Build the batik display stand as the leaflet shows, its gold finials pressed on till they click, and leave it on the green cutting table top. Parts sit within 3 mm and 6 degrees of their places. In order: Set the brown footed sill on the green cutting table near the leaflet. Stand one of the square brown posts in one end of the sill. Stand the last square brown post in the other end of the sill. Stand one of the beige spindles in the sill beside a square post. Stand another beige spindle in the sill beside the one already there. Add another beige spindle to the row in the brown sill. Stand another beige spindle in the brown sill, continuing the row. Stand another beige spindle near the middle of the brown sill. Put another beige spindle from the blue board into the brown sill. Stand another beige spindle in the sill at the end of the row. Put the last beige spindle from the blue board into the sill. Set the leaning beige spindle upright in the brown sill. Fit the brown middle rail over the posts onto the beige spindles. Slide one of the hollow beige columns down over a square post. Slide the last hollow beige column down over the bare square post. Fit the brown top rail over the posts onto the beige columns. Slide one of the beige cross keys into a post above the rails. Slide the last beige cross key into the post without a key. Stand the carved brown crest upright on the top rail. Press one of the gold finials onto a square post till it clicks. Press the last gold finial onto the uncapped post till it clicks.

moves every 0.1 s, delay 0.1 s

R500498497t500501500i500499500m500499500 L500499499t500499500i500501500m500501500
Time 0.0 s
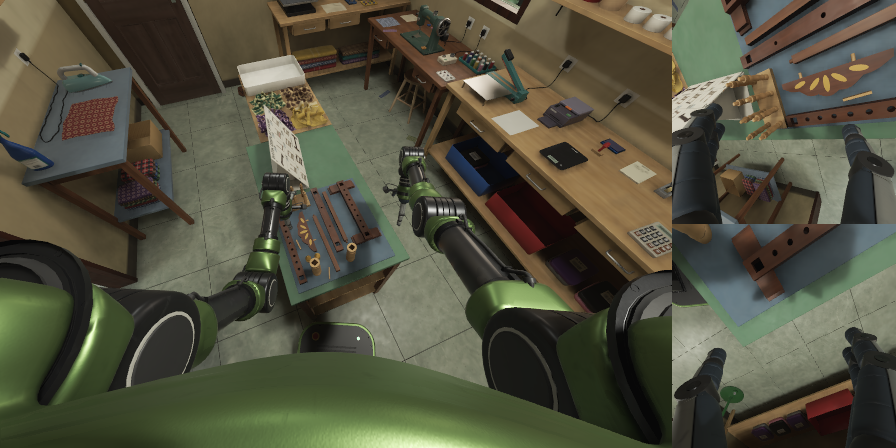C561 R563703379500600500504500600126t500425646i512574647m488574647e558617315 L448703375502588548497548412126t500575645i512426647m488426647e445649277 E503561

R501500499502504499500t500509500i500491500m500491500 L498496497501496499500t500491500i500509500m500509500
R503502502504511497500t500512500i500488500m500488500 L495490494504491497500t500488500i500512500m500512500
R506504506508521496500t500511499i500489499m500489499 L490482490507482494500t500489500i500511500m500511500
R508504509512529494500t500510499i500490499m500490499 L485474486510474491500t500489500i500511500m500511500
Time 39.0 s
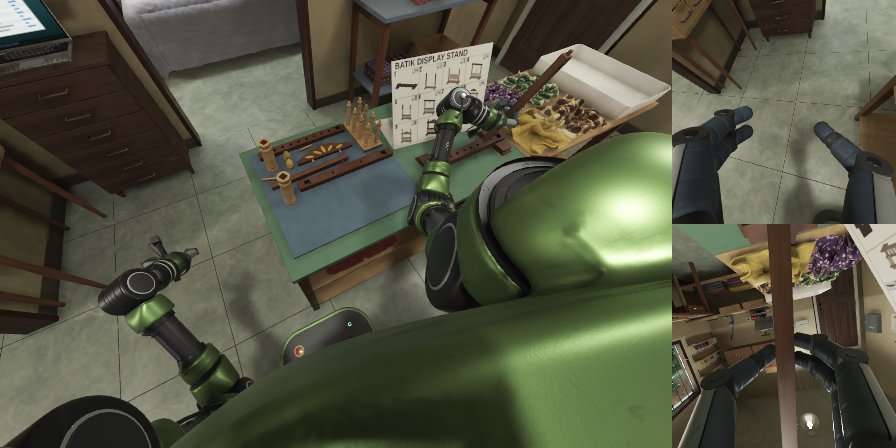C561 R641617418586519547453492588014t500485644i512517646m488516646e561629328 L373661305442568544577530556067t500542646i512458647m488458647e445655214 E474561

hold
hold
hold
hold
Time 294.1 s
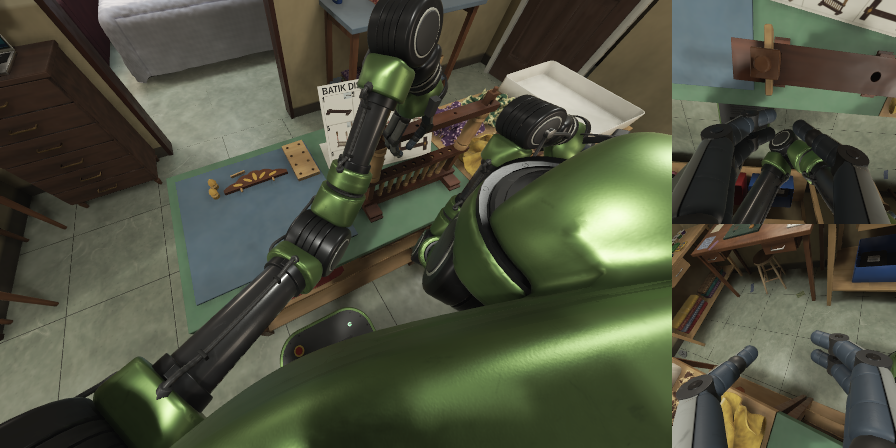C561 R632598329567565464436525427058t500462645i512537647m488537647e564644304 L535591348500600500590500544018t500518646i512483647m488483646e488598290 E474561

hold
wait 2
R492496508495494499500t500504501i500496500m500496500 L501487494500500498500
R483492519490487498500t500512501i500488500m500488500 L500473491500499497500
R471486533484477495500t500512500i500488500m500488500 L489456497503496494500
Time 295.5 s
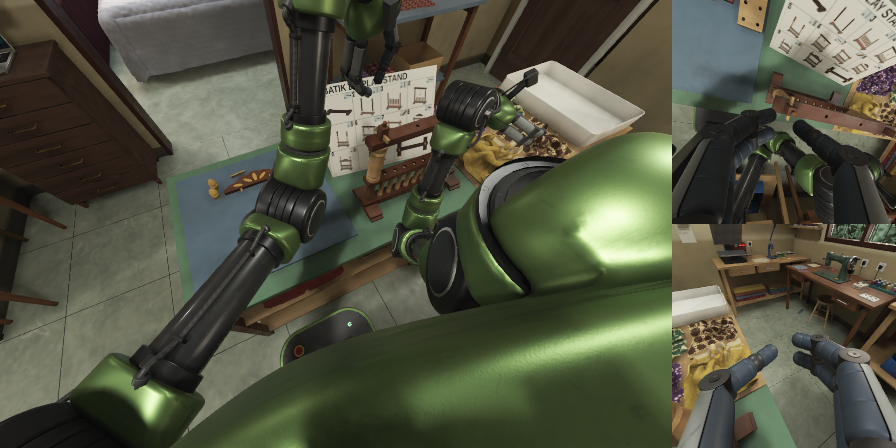C561 R607586360594535495500485401014t500485644i512516645m488516645e549643311 L511558358512597519578479559018t500518646i512483647m488483646e476584301 E474561

R454482544479465480500t500496502i500503501m500503501 L435450519508488499500
R454482542480466478500t500487506i500507504m500507504 L435450518508488500500
R454483540481466477500 L435451516508488501500
R454483538482467475500 L435451515507489501500
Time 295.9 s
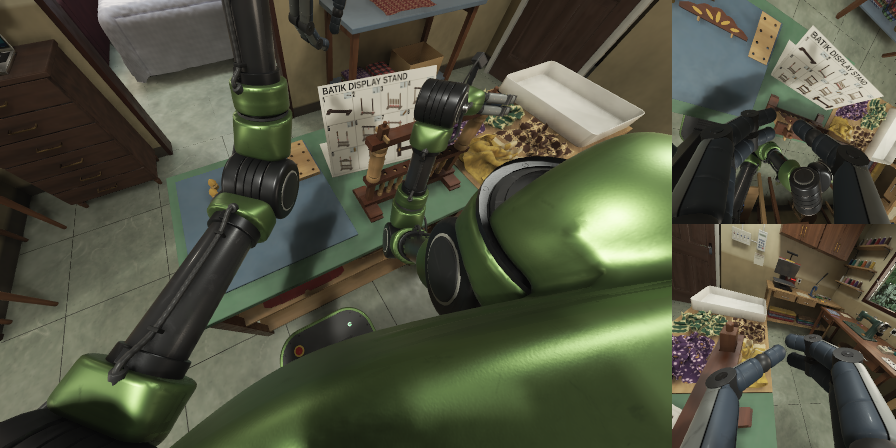C561 R591580375595516526531458414005t500490643i512512645m488512645e543643312 L490541365511595530568471567018t500518646i512483647m488483646e465574307 E474561

R455484536484467474500t500498501 L436453514507489502500
R456485533485467472500 L445459511506491502500
R457486530486467471500 L457469508505493502500
R458488526486468470500 L474481504
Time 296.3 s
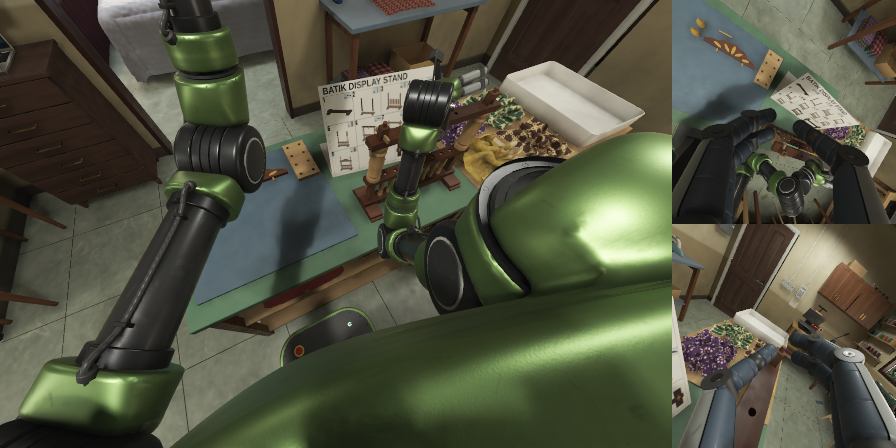C561 R576575388581499558542433439014t500484646i512515647m488514647e540643312 L469526371505593538560467573018t500518646i512483647m488483646e453562310 E474561

R458489523487469470500
R459490519487469469500
R459489516488470469500 L499498498500499500500
R459489512489470468500
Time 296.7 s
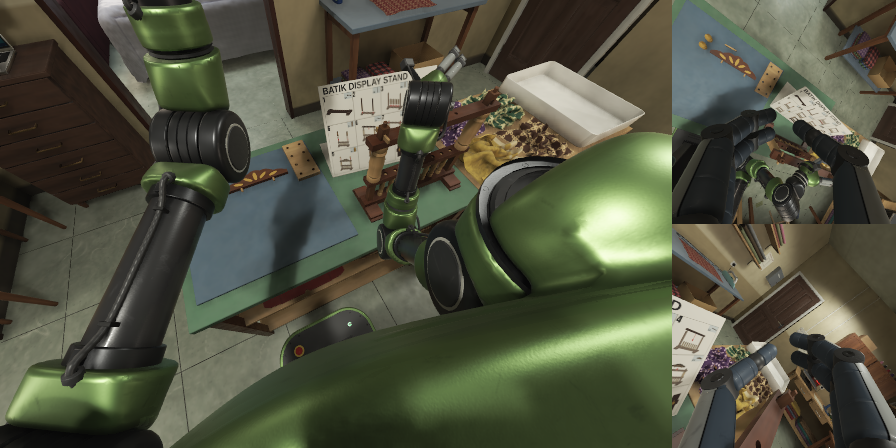C561 R562571398553486584533412465014t500484646i512515647m488514647e540643312 L463522372503592540558466574018t500518646i512483647m488483646e449558310 E474561

R458488509491470467500
R457489505494470466500
R456489502497471465500
R455490498501473464500
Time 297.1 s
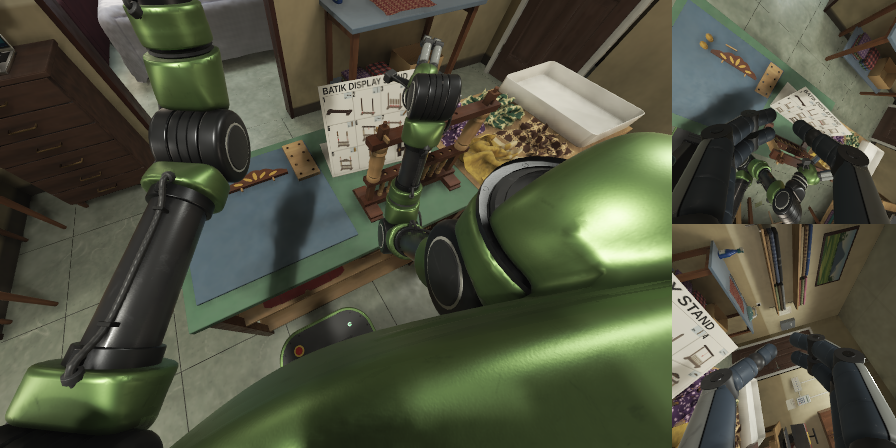C561 R548567402516483597507402482014t500484646i512515647m488514647e540641315 L463521372502592540557466575018t500518646i512483647m488483646e449558310 E474561

R452490494504475462500
R449491490506478461500
R445493488507482459500
R440500488506486458500
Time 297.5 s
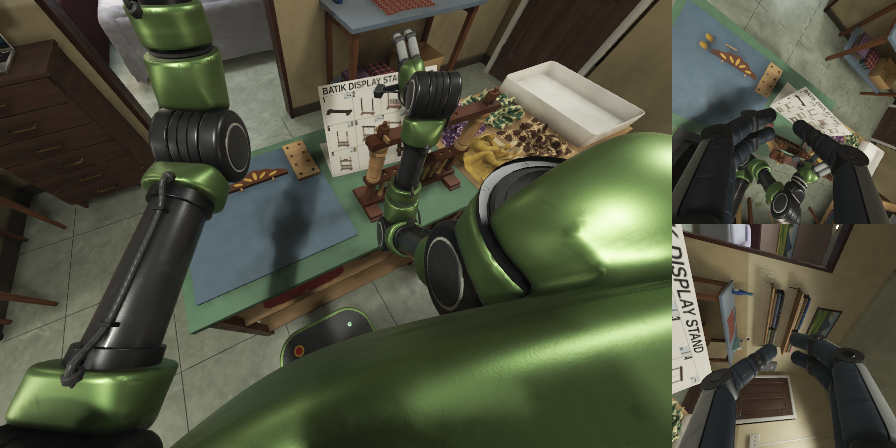C561 R532564401480481596472407476014t500484646i512515647m488515647e539640316 L463521372502592540558466575018t500518646i512483647m488483646e449558310 E474561

R436508489505488457500
R433518491502488457500
R432526493499486457500
R432533495497483458500
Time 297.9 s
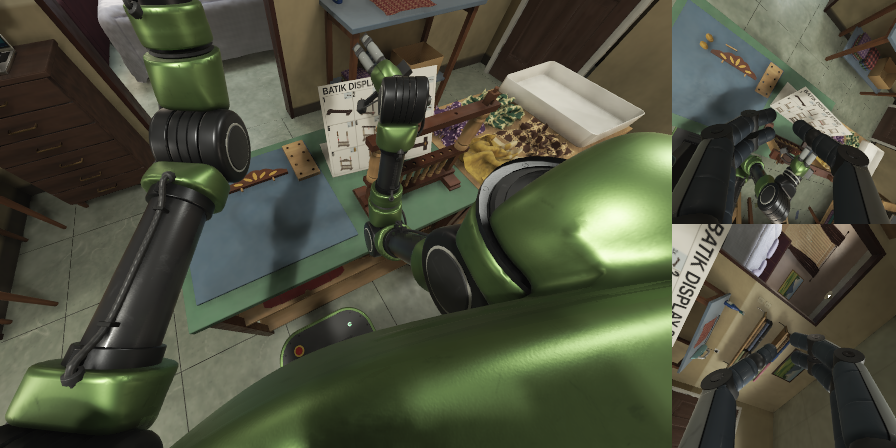C561 R511566397459490591437431464014t500484646i512515647m488515647e530641313 L463521372502592540558466575018t500518646i512483647m488483646e450558310 E474561

R433537496495481459500
R433541498494478461500
R433542498494477462500
R433544499494475463500
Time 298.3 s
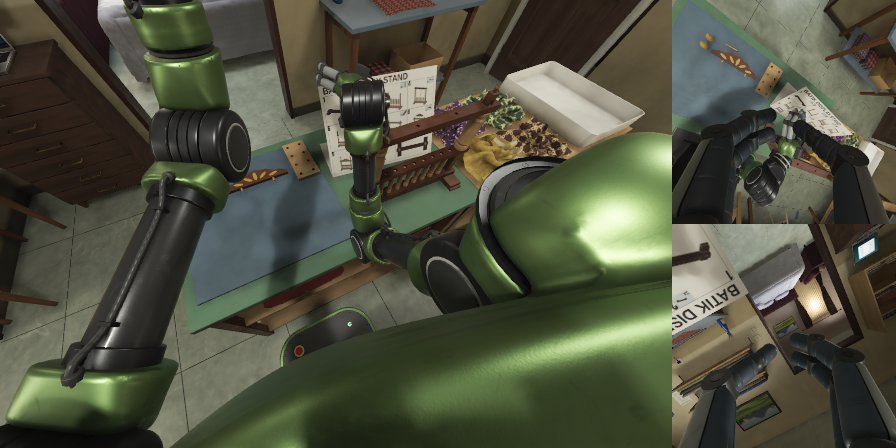C561 R489579396443517580421463452014t500484646i512515647m488515647e521641310 L463521372502592540558466575018t500518646i512483647m488483646e450558310 E474561

R433545499494474463500
R434545499494472464500
R434545499495471465500
R434545499495470466500
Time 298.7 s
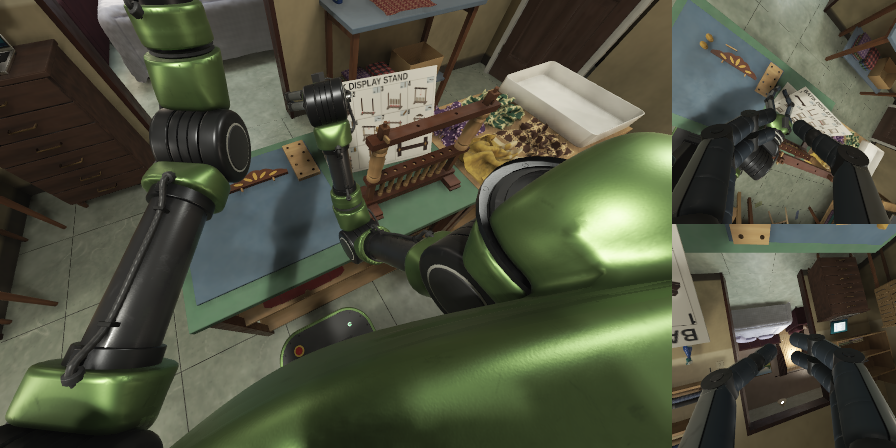C561 R467594396436548560428492431014t500484646i512515647m488515647e514639310 L463521372502592540558466575018t500518646i512483647m488483646e450558310 E474561

R434546498496470467500
R434546498496469468500
R434546498496468469500
R435546498495467470500
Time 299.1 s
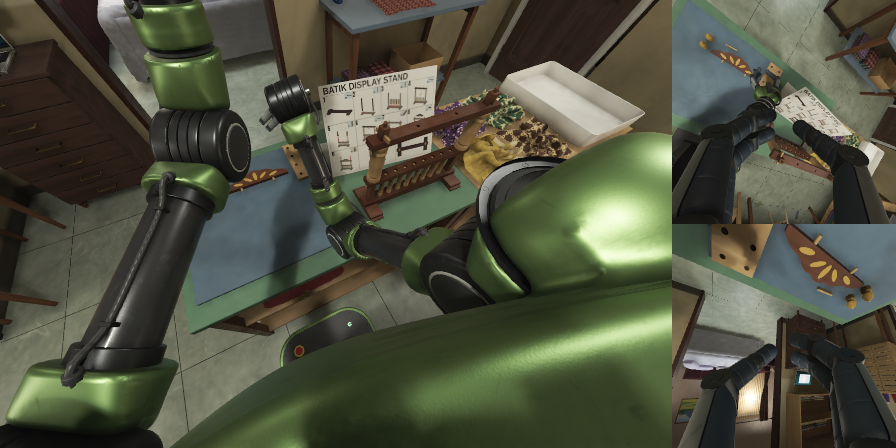C561 R446610395444574536456510411014t500484646i512515647m488515647e505634312 L463521372502592540558466575018t500518646i512483647m488483646e450558310 E474561

R436547497495466471500
R438546497495465472500
R440546497495465473500
R446544497495465475500
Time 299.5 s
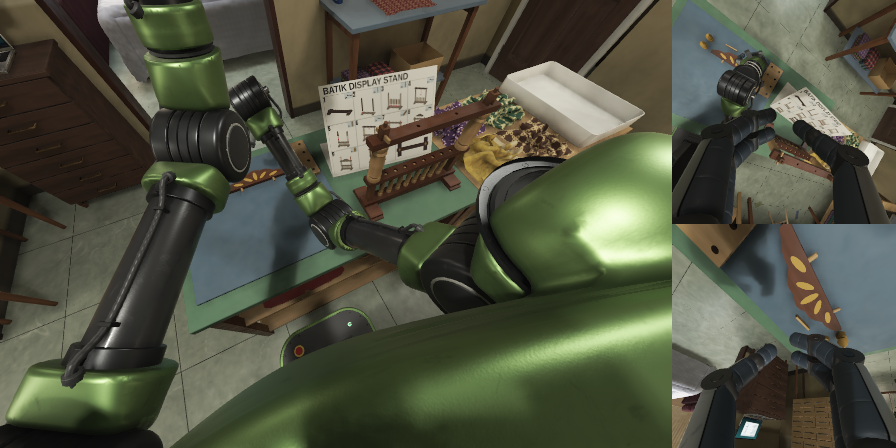C561 R425626394463592514497513401014t500484646i512515647m488515647e495624316 L463521372502592540557466575018t500518646i512483647m488483646e450558310 E474561

R453541497494467476500
R464536498495471478500
R474532498496475481500
R486528497497482486500
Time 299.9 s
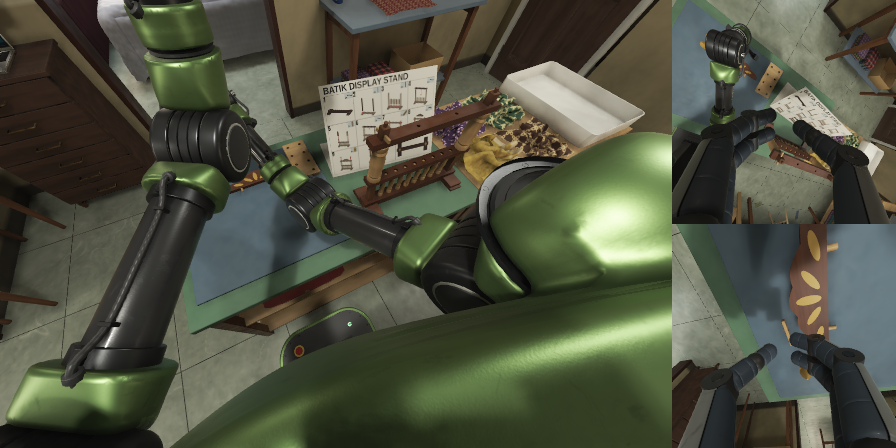C561 R409641393489599498536502407014t500484646i512515647m488515647e483608320 L463521372502592540557466575018t500518646i512483647m488483646e450558310 E474561

R494524497498488491500
R499515498
R501507499
R501502499
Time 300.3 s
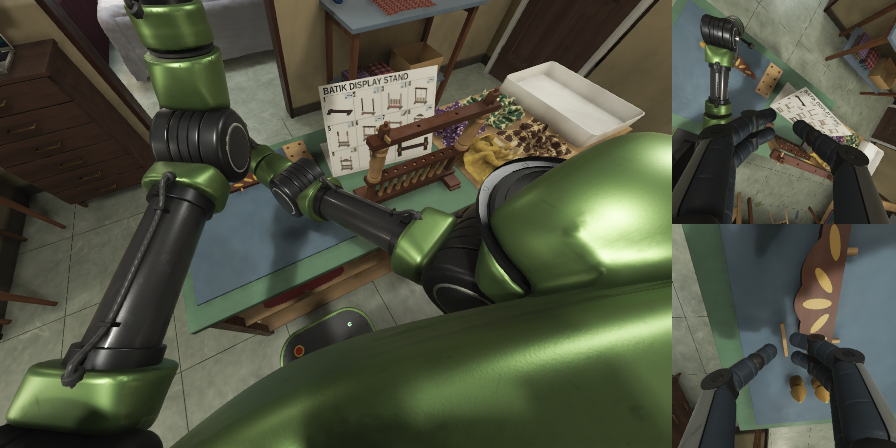C561 R406649392503600494551493415014t500484646i512515647m488515647e478598322 L463521372502592540557466575018t500518646i512483647m488483646e450558310 E474561

hold
hold
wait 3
R502498498 L502500499
hold
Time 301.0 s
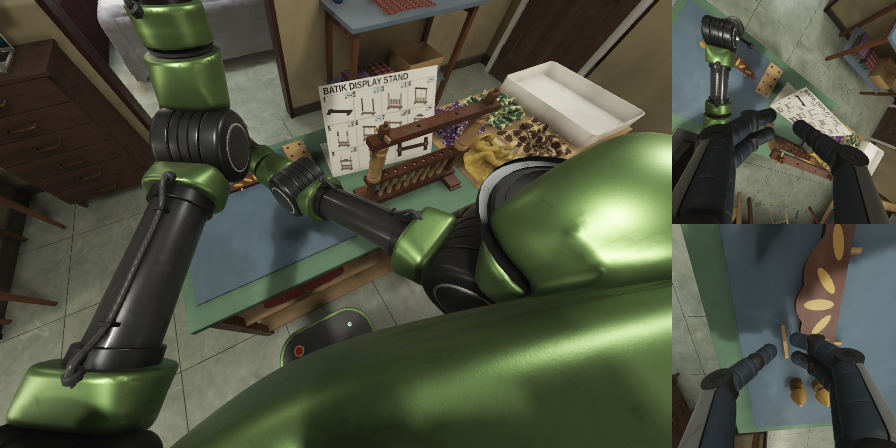C561 R406650392503600494552494415014t500484646i512515647m488515647e478598322 L463521372502592540557466575018t500518646i512483647m488483646e450558310 E474561

hold
hold
hold
R500508499501499500500
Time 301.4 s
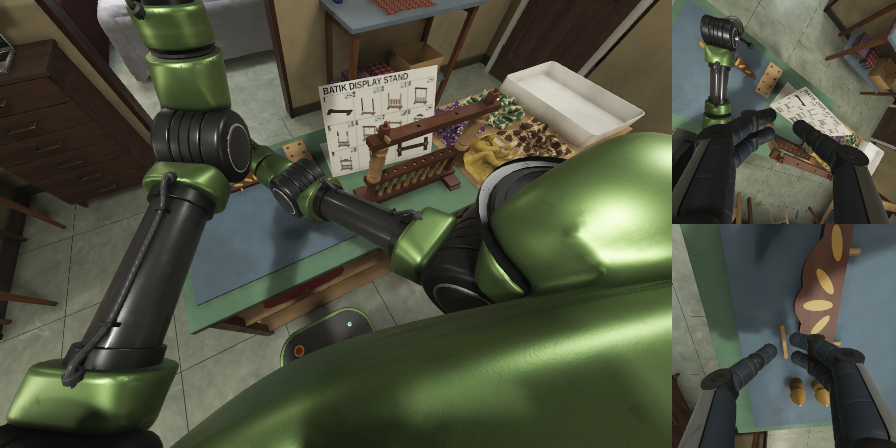C561 R406650392503600494552494415014t500484646i512515647m488515647e478598322 L463522372502592540557466575018t500518646i512483647m488483646e451558310 E474561

R500516498501498500500
R500523498
R501523497
R501521498
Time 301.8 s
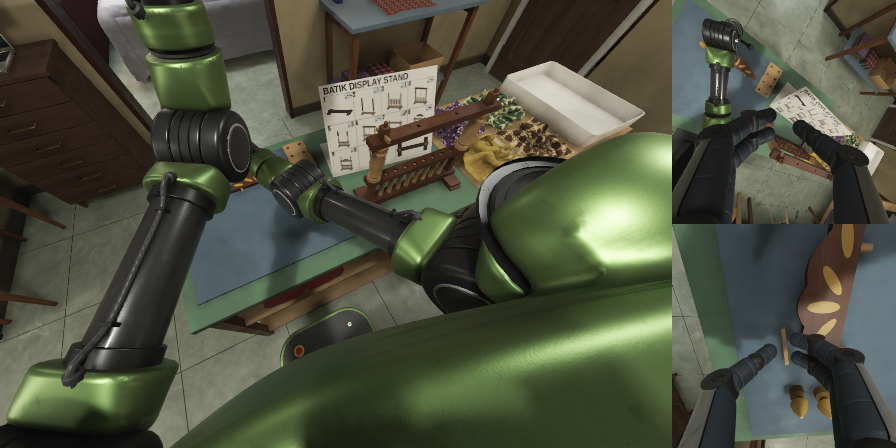C561 R406655392504600495553494415014t500484646i512515647m488515647e478599322 L463522372502592540557466575018t500518646i512483647m488483646e451558310 E474561

R502518498
R502512498
hold
hold
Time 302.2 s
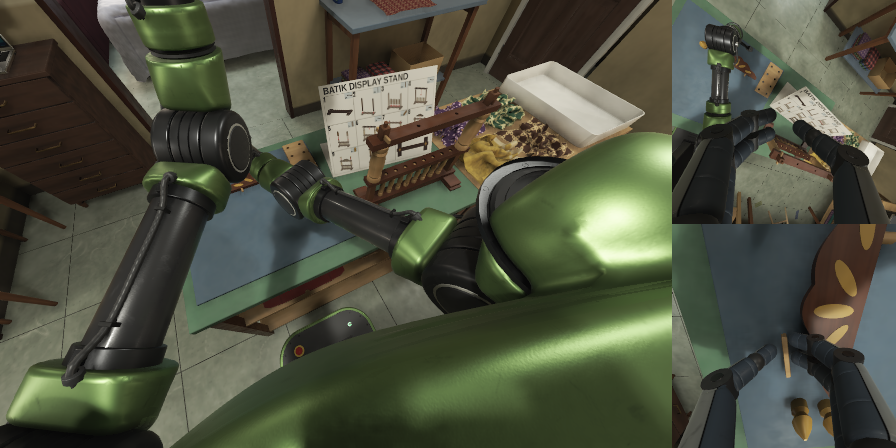C561 R406661392503600495553494416013t500484646i512513646m488515647e478599322 L463522372502592540557466575018t500518646i512483647m488483646e451558310 E474561

hold
Rt500505500i500498501m500495500
Ri500497501
Rt500506500i500496501m500494500
Rt500506500i500494500m500494500
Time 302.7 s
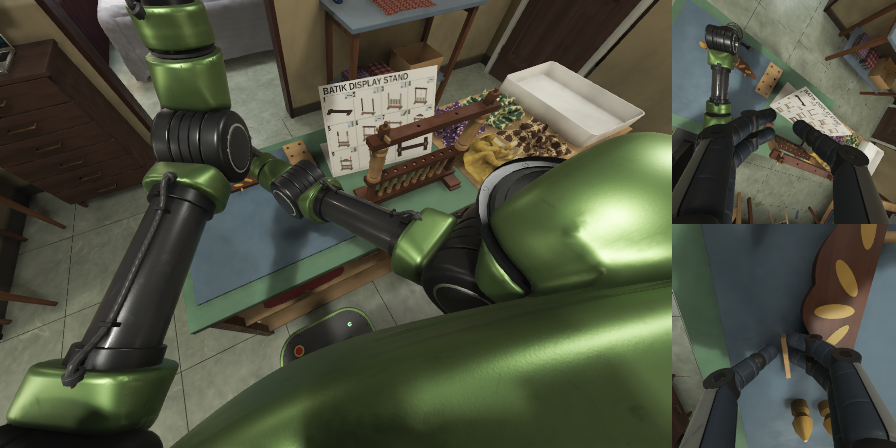C561 R406661392503600496553494416009t500486646i512512647m488511647e478599322 L463522372502592540557466575018t500518646i512483647m488483646e451558310 E474561

Rt500506500i500494500m500494500
Rt500505498i500497499m500497499
Rt500511494i500493496m500493496
Rt500516491i500489494m500489494
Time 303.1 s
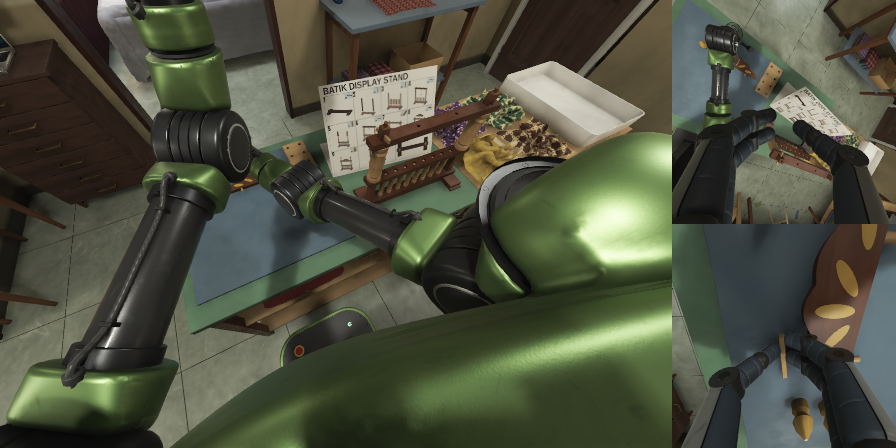C561 R406661392503600496553495415003t500488647i512508648m488508648e478599322 L463522372502592540557466575018t500518646i512483647m488483646e450558310 E474561

Rt500516492i500488494m500488494
hold
hold
R501492498
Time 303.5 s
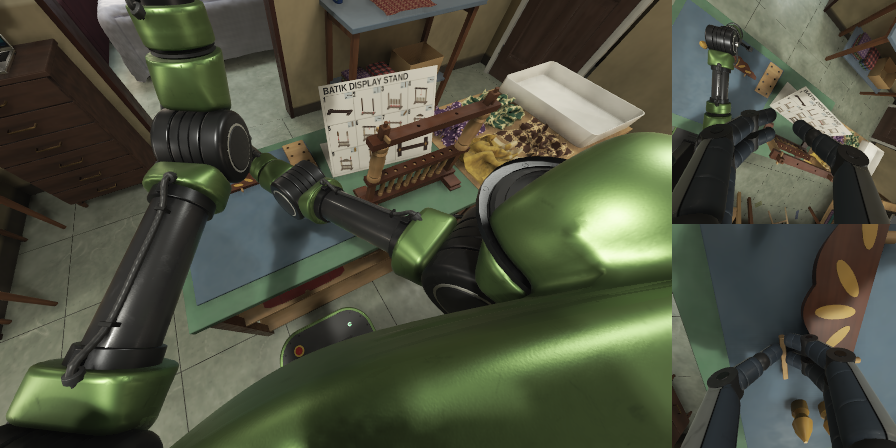C561 R406661392503600495553494415001t500490645i512508647m488508647e478599322 L463522372502592540557466575018t500518646i512483647m488483646e451558310 E474561

R501486498
R501485498
R501489498
hold
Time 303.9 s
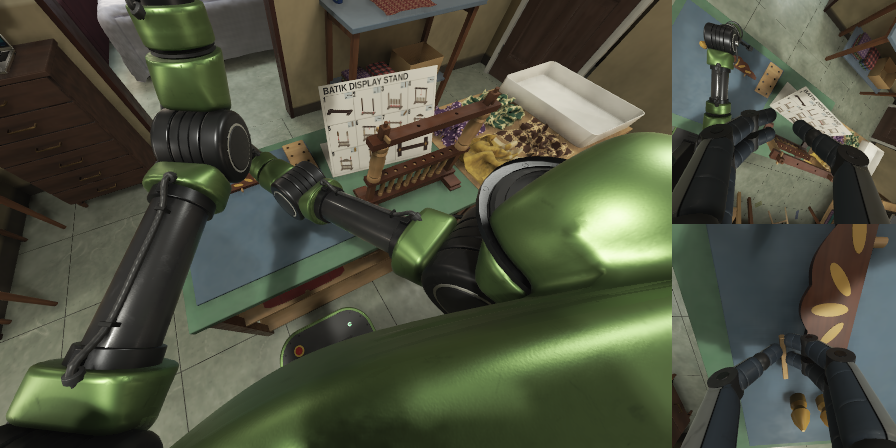C561 R406658392503600495553494415001t500490645i512508647m488508647e478600322 L463522372502592540557466575018t500518646i512483647m488483646e451558310 E474561

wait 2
R501499499
R501498499 L500498498
R501494499e500491502 L500494498e498495500
R501487499e500485502 L500487498e498489500
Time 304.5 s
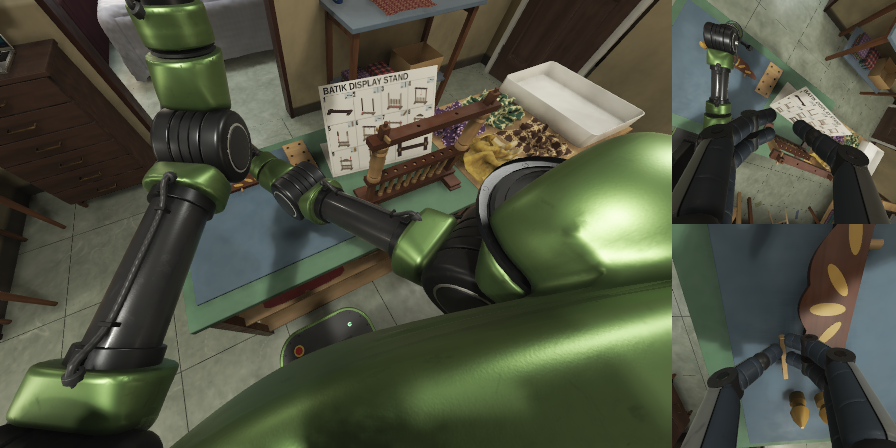C561 R406657392503600495553494416001t500490645i512508647m488508647e478600322 L463521372502592540557466575018t500518646i512483647m488483646e451558310 E474561

R501479498e500478502 L500480499e498481500
R501472498e500473502 L501473498e498475500
R501468498e500470502 L501469498e498470500
R501469498e499469502 L501469498e498470500
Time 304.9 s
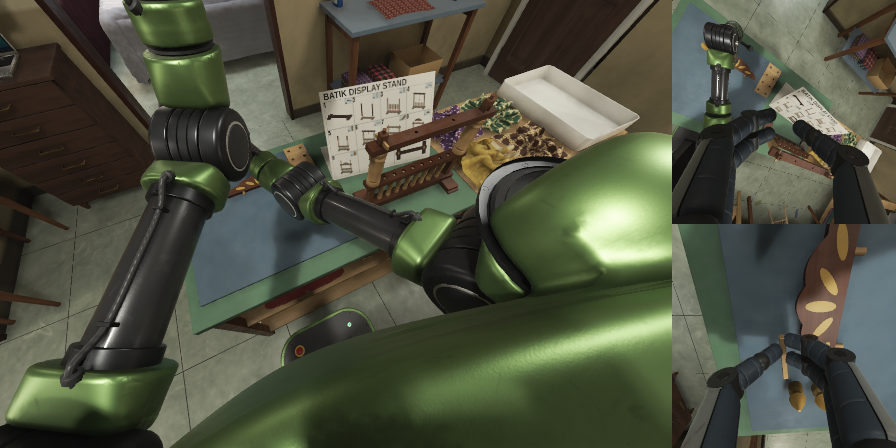C562 R406656392503600495553494415001t500490645i512508647m488508647e478601322 L463521372502592540557466575018t500518646i512483647m488483646e451558310 E474561

R501471498e499469502 L500471499e498472500
R501472498e499469502 L500473499e498474500
R501472499e499469502 L500473499e498474500
R501473499e500470502 L500473499e498475500
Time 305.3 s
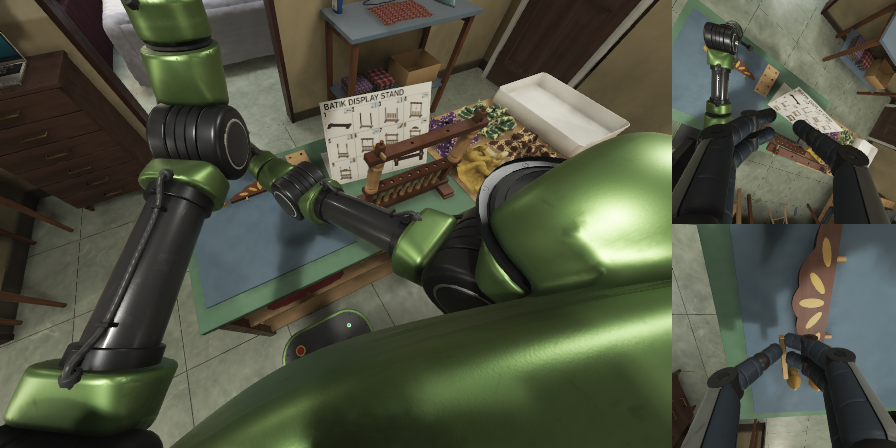C561 R406656392503600495553494416001t500490645i512508647m488508647e478601322 L463520372502592540557466575018t500518646i512483647m488483646e451557310 E474561

R501474499e500471502 L501474498e498475500
R501475498e500472502 L501475498e498476500
R501475498e500472502 L501476498e498477500
R501474498e500471502 L500474498e498476500
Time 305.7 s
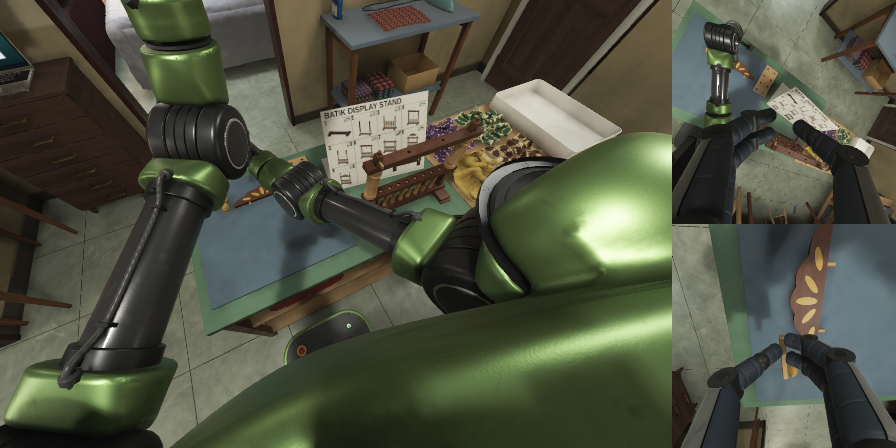C561 R406655392503600495553494416001t500490645i512508647m488508647e478601322 L463520372502592540557466575018t500518646i512483647m488483646e451557310 E474561

R501473498t500514494i500488494m500487494e499470502 L500474499e498475500
R501473498e499470502 L500473499e498474500
R501474498e499470502 L501474499e498475500
R501474498e499470502 L501474498e498476500
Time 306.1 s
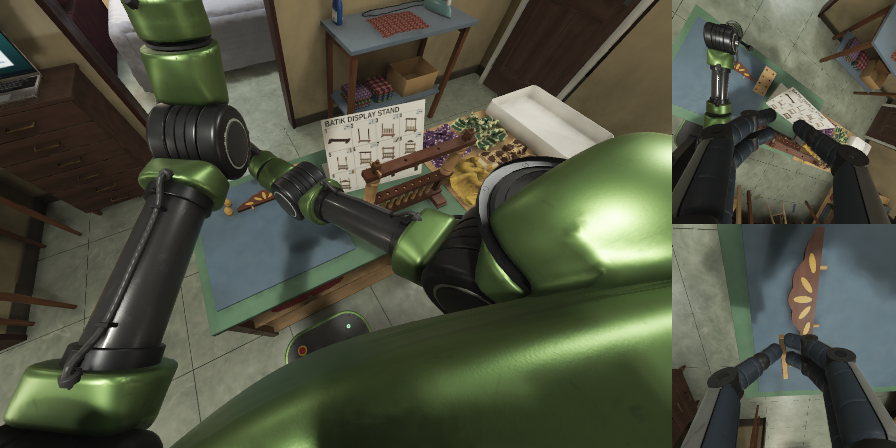C561 R406655392503600495553494416001t500490645i512508646m488508647e478601321 L463520372502592540557466575018t500518646i512483647m488483646e451557310 E474561

R501474499e499470502 L501474498e498476500
R501475499e500471502 L500476498e498477500
R501476499e500471502 L500477498e498478500
R501480498e500471502 L500481498e498482500
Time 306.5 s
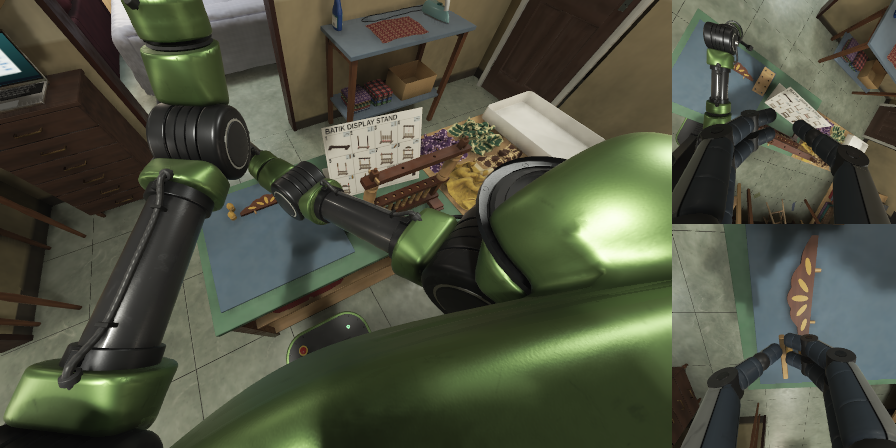C561 R406656392503600495553494416001t500490645i512508646m488508647e478601321 L463520372502592540557466575018t500518646i512483647m488483646e451557310 E474561

R501486498e500476502 L500487498
hold
hold
hold
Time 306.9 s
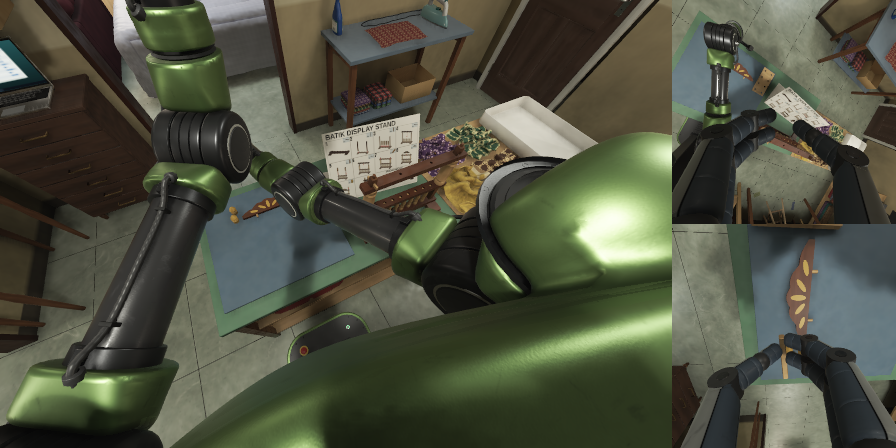C561 R406658392503600495553494416001t500490645i512508646m488508647e478600322 L463522372502592540557466575018t500518646i512483647m488483646e451558310 E474561

hold
L501498499
hold
B500501500
B500509500
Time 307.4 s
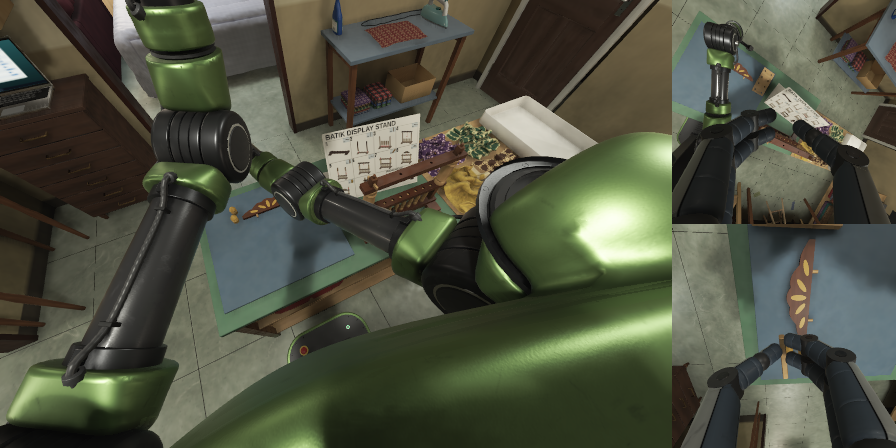C561 R406657392503600495553494416001t500490645i512508646m488508647e478600321 L463522372502592540557466575018t500518646i512483647m488483646e451558310 E474561

L500499498 B501524499
B501540498
B502548498
B501547499
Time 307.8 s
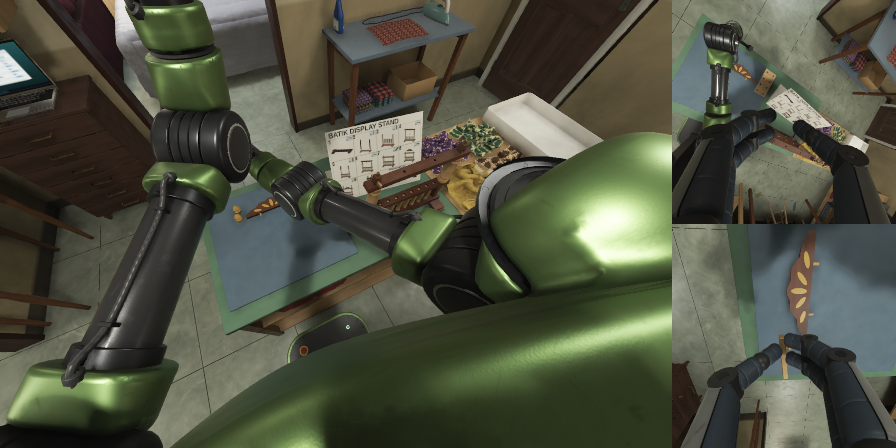C562 R404657391503600495553494416001t500490645i512508646m488508647e475600320 L463522371502592539558467575018t500518646i512483647m488483646e447558308 E474561

B501538500
B500522500
hold
hold
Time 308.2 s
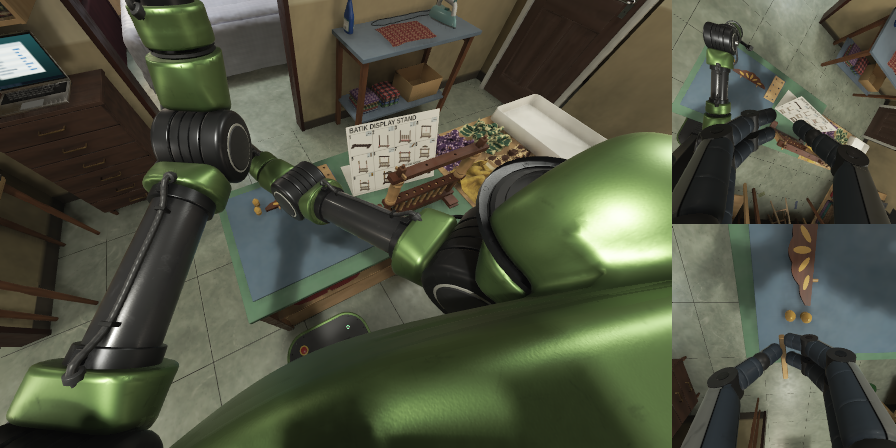C561 R408658392505600496553494415001t500490645i512508646m488508647e483600323 L464521372503592540557465574018t500518646i512483647m488483646e455558312 E474561

hold
hold
R494499495500499500500
hold
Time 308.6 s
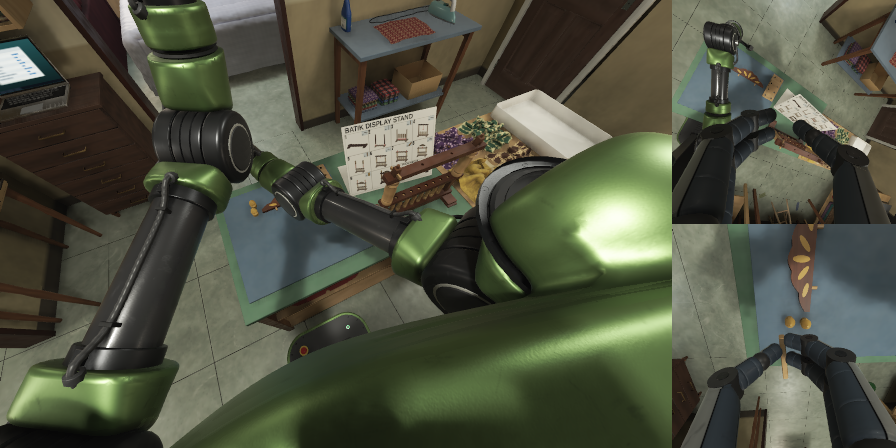C562 R405657391503600495553494415001t500490645i512508646m488508647e476600320 L463522372502592539558467575018t500518646i512483647m488483646e448558308 E474561

hold
hold
Rt500514494m500486493
hold
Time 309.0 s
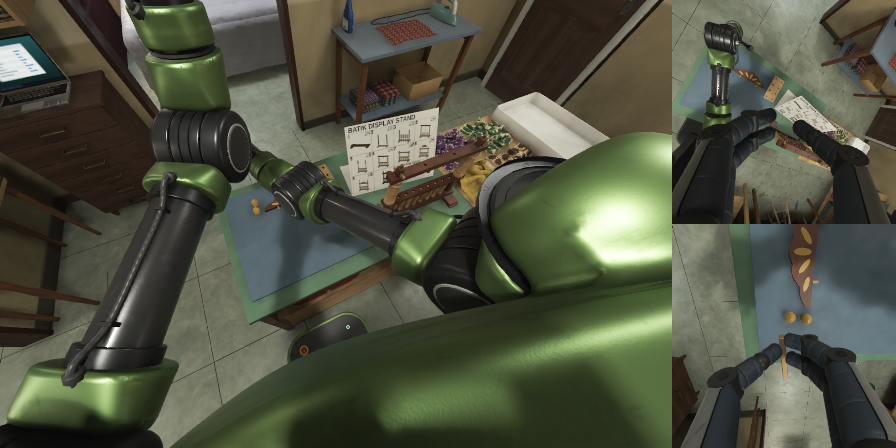C561 R406657392503600495554494416001t500490645i512508646m488508647e480600322 L463522372503592540557466575018t500518646i512483647m488483646e452558310 E474561

hold
hold
R502498499
R513496505499503499500
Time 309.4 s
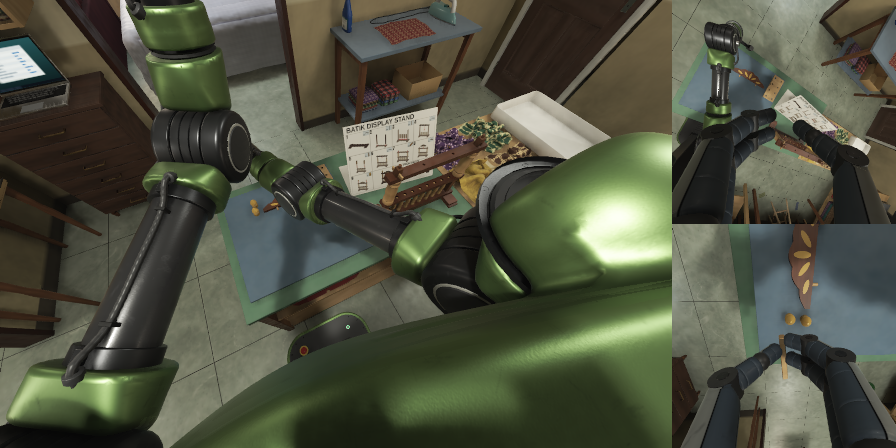C562 R406657392503600495554494416001t500490645i512508646m488507646e478600321 L463522372502592540558466575018t500518646i512483647m488483646e450558309 E474561

R528492513498507498500
R546488523497511496500
R560484530497514495500
R569482535497516495500
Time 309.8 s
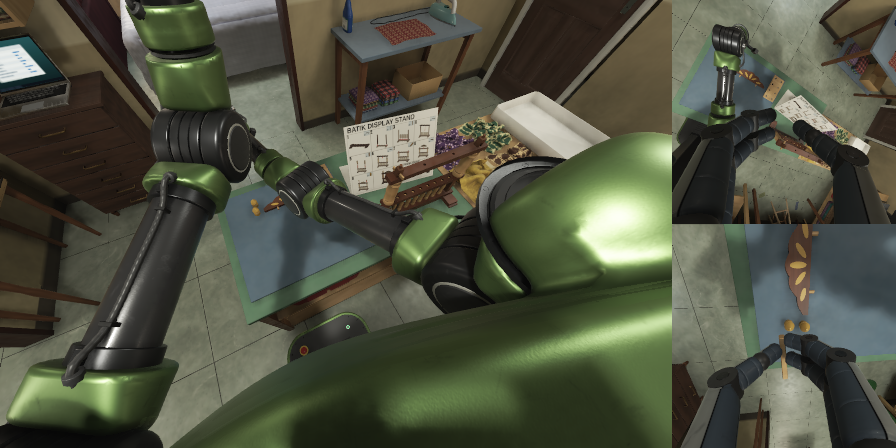C561 R413656396504600493549492413001t500490645i512508646m488507646e481602324 L463522372502592540557466575018t500518646i512483647m488483646e451558310 E474561

R573481536497517495500
R574481536498518495500
R574480535498518495500
R574480535499517495500
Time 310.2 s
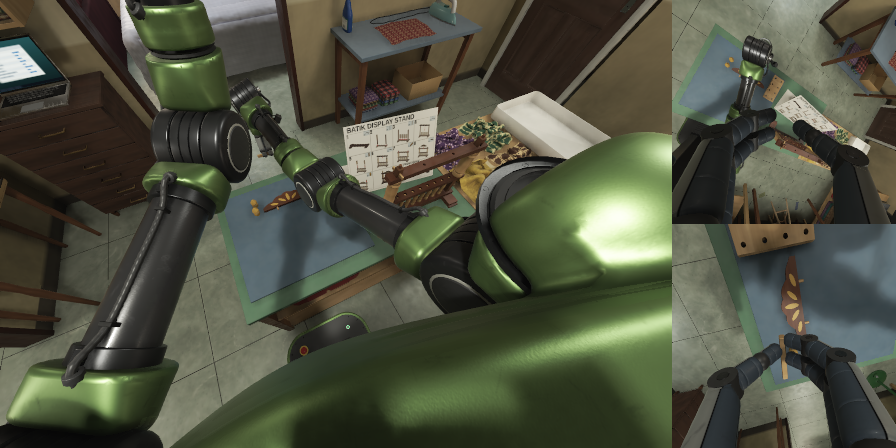C562 R435650408508599489531487406001t500490645i512508646m488507646e490604330 L463522372502592540557466575018t500518646i512483647m488483646e450558310 E474561

R574479535499517495500
R574479534500517495500
R575480533501517495500
R575480531501517495500
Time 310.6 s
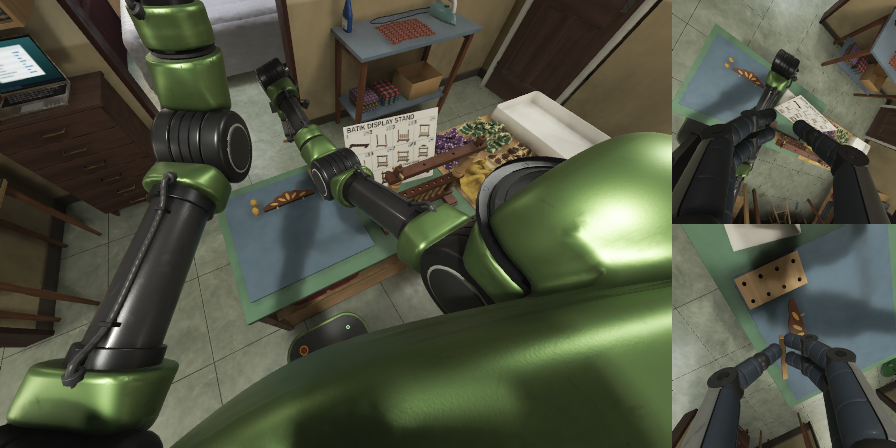C562 R459644420510598486511484402001t500490645i512508646m488507646e499602337 L463522372502592540558466575018t500518646i512483647m488483646e450558310 E474561

R576480530502516495500
R577480527502516496500
R578482523503515496500
R580483517504515497500
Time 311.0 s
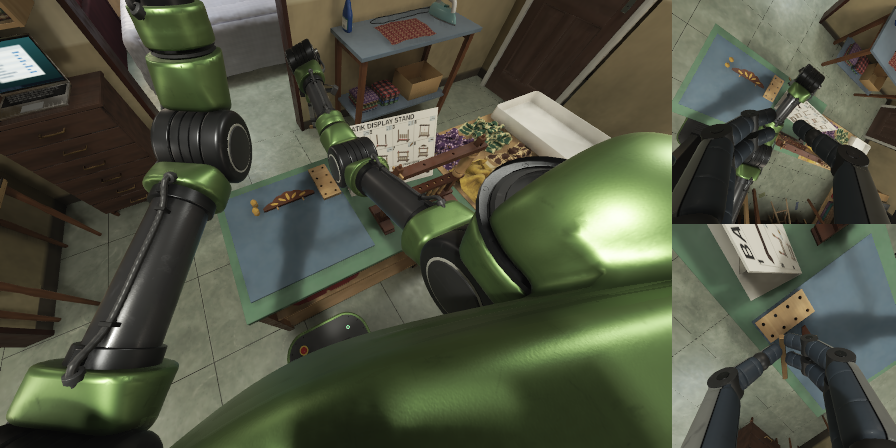C562 R484638431513598485492486401001t500490645i512508646m488507646e509600344 L463522372502592540558466575018t500518646i512483647m488483646e450558309 E474561

R582485510504513498500
R583488502504512500500
R584491495502511502500
R583493489501510504500
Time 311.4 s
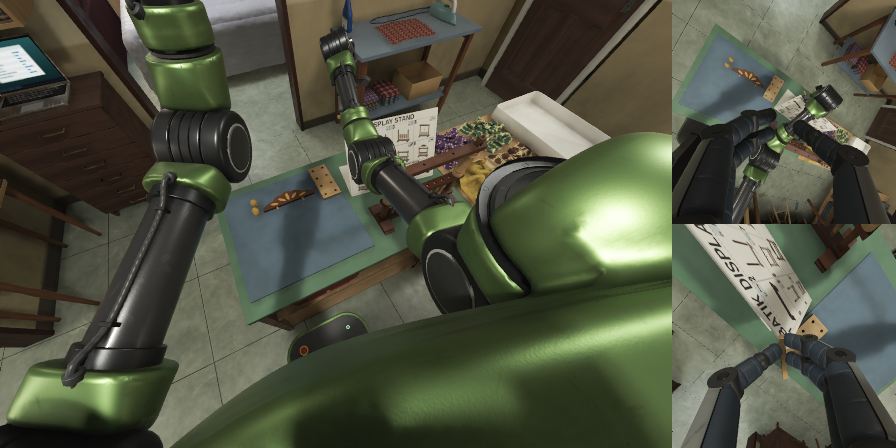C562 R510633436512598487476490403001t500490645i512508646m488507646e521603346 L463522372502592540558466575018t500518646i512483647m488483646e450558309 E474561

R583494485499510504500
R583494482499510504500
R582494479499510504500
R581493476500511504500
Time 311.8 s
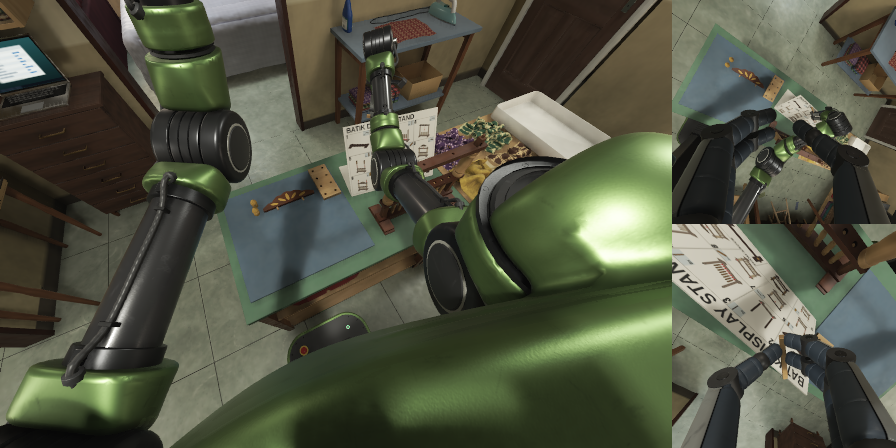C562 R537631433506599486466489407001t500490645i512508646m488507646e535609345 L463522372502592540558466575018t500518646i512483647m488483646e450558309 E474561

R580493473501511504500
R579492470502512504500
R578491467502513504500
R576490462503514505500
